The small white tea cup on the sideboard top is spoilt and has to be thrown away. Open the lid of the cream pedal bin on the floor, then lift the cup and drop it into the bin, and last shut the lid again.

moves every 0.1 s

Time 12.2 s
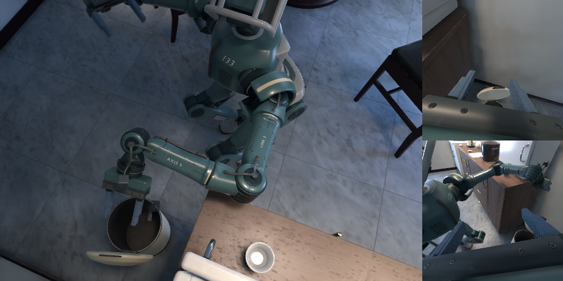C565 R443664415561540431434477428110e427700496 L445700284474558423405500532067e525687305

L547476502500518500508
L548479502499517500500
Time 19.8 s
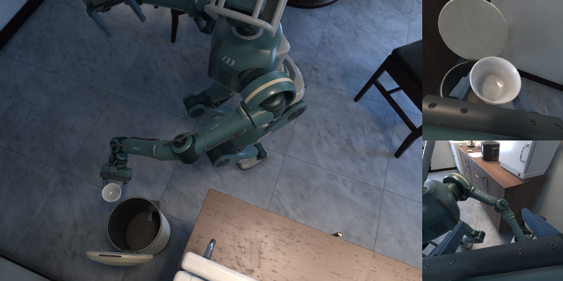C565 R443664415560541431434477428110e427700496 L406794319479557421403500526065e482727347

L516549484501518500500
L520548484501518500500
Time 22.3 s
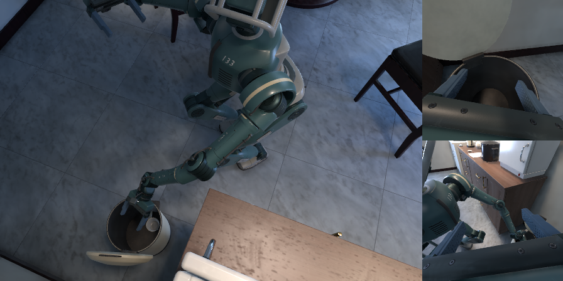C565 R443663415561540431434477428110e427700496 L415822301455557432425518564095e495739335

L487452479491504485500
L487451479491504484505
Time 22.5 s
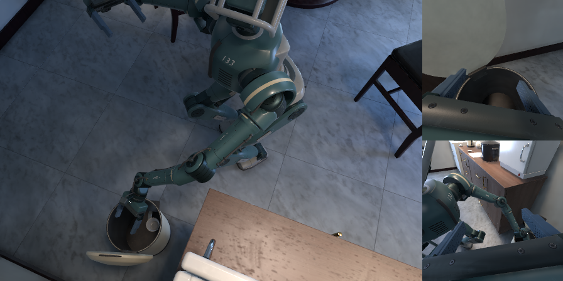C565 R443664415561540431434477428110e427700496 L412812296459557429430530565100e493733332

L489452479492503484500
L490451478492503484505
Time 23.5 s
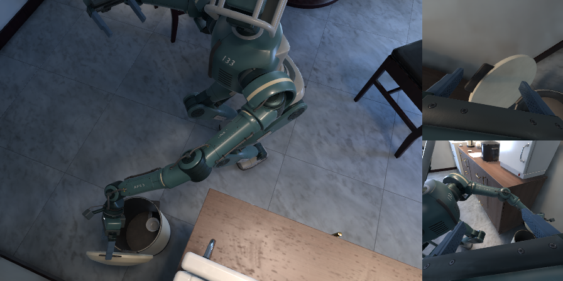C565 R443664415560540431434477428110e427700496 L410778270475556421459568561110e491717328

L496516484500509500500
L496512490500507500500
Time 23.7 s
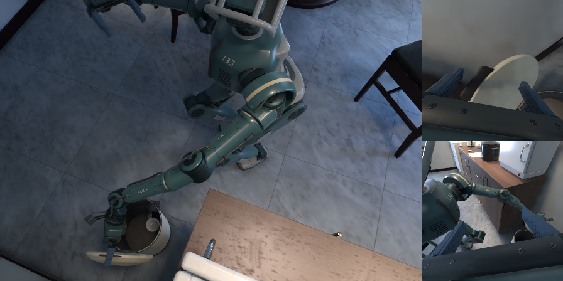C565 R443664415560541431434477428110e427700496 L409782267470556423464568564110e491720329

L497506496500504500500
hold
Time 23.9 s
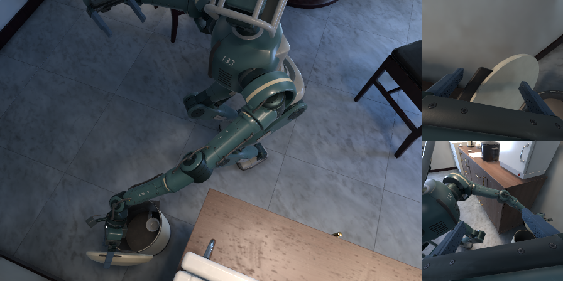C565 R443664415560540431434477428110e427700496 L408784266468556424466568565110e491722329

hold
L501500502499501498497
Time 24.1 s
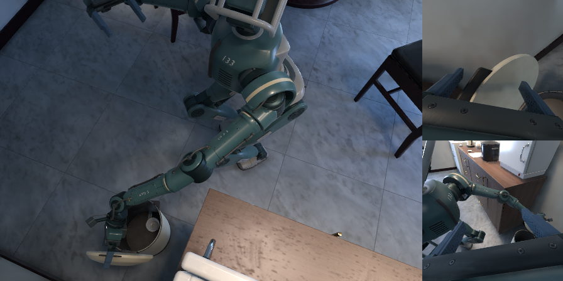C565 R443664415560540431434477428110e427700496 L408784266467556424466568565110e491722329

L502501505498501494493
L504502508497500491500
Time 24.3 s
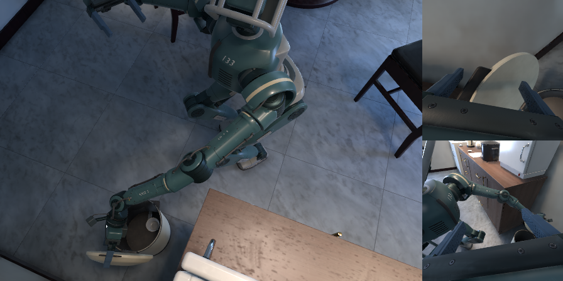C565 R443663415560540431434477428110e427700496 L409784266469556423469570564110e491722329

L505503511497500488487
L506503515496501486500
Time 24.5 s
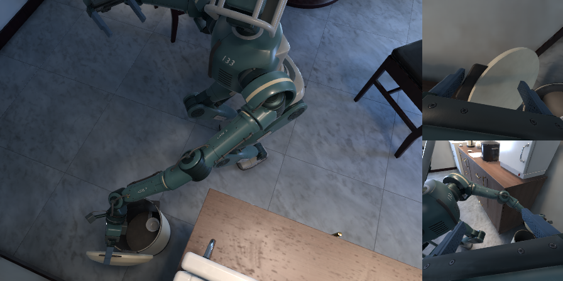C565 R443664415561540431434477428110e427700496 L409784268472557422473573563104e490722331

L507503522496502484477
L509503533496502485500e496487502
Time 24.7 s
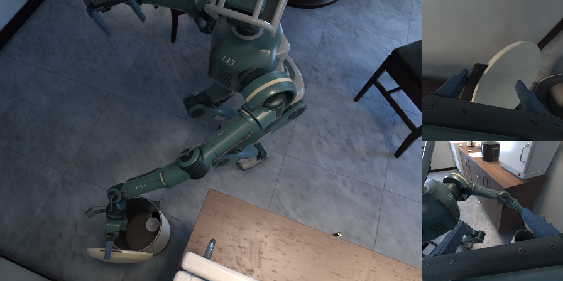C565 R443663415560540431434477428110e427700496 L411784272480556420485579559089e489721332

L509504543498503488469e499484497
L509505549499503492500e499486497
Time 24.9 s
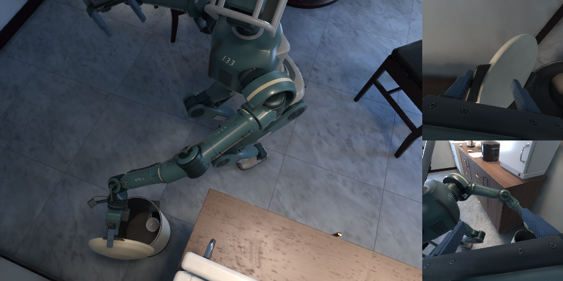C565 R443664415561540431434477428110e427700496 L413784282483556419493581558070e488717331

L508505550500502495476
L506508550501503499500
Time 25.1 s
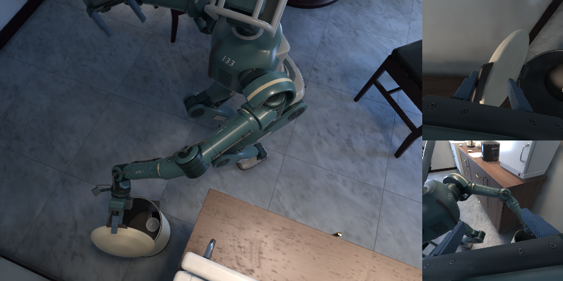C565 R443664415561540431434477428110e427700496 L415786292484557419497582558052e488715331

L505514550502505502490
L505521547501506503500
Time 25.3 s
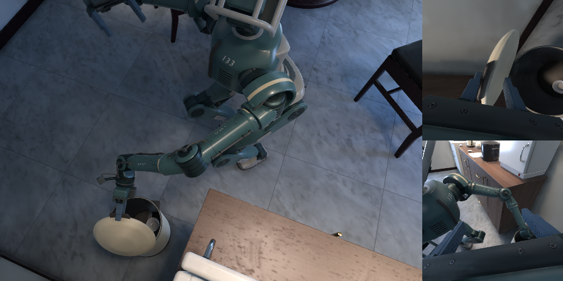C565 R443663415561540431434477428110e427700496 L416788303480557421498581559042e488715332

L505526545501508504500e500518504
L504531540500510504500
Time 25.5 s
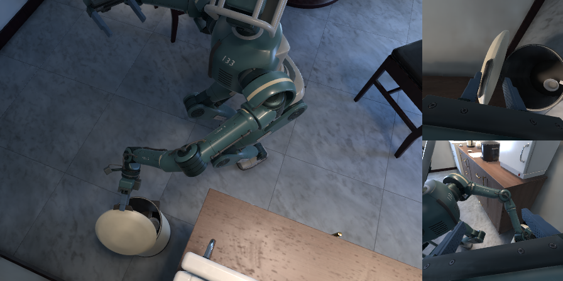C565 R443663415561540431434477428110e427700496 L417794313474557422500581559042e488718333

L504535535498511503500
L503540531496512501500e502532514
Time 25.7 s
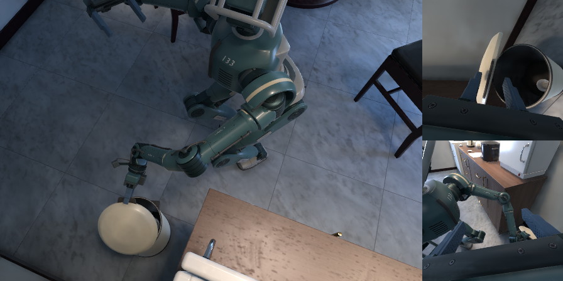C565 R443663415561540431434477428110e427700496 L418801321466555424503581558042e487723335

L502544526496513500500e505537515
L501547522496514499500e508540517
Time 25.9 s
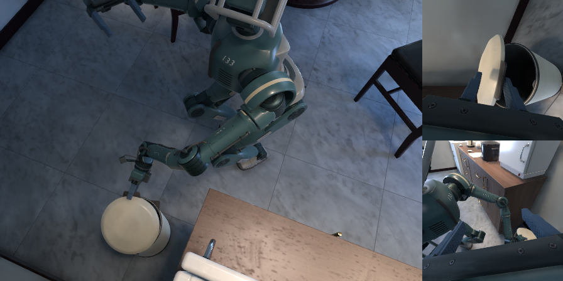C565 R443664415560541431434477428110e427700496 L418811326459553426508583555042e488731338

L501545518495514498503e508538520
L501541514494512497500e509535521
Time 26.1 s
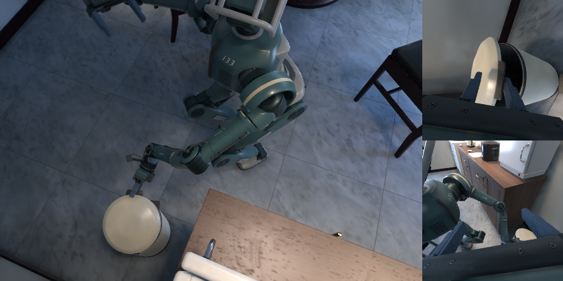C565 R443663415560541431434477428110e427700496 L418821331453551428515585551042e490740342

L500534511494511497500e508529521
L500531508495509497500
